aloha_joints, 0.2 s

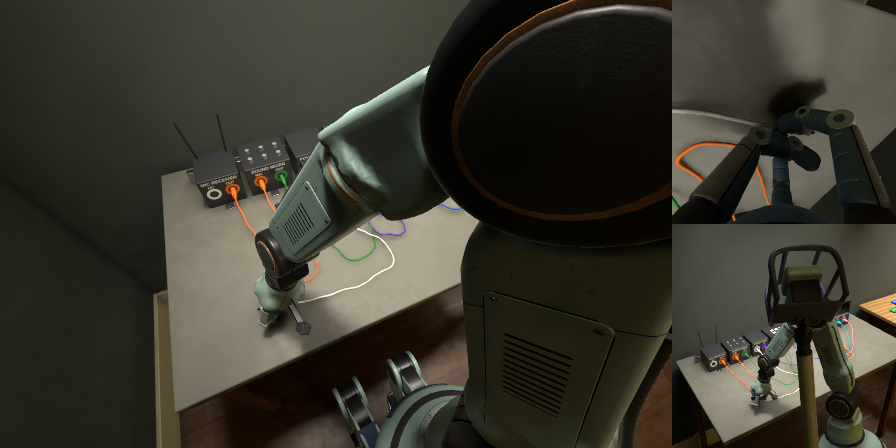R joints -28 8 133 12 19 -54, 300 211 8, 9 22 -97, 35 91 24, 14, tips 0 29 102, 8 -3 129, -8 -1 130. Torso joints 166. Base. Camera 49 180 589, 56 -25 -79, -40 -91 0
[-0.481, 0.141, 2.322, 0.214, 0.334, -0.937, 0.10, 0.000, 0.029, 0.102, 0.008, -0.003, 0.129, -0.008, -0.001, 0.130, 0.166, 0.000, 0.000, 0.000]

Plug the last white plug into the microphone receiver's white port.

[-0.490, 0.056, 2.292, 0.155, 0.447, -0.865, 0.07, 0.000, 0.029, 0.102, -0.007, -0.002, 0.119, 0.005, -0.002, 0.122, 0.166, 0.000, 0.000, 0.000]
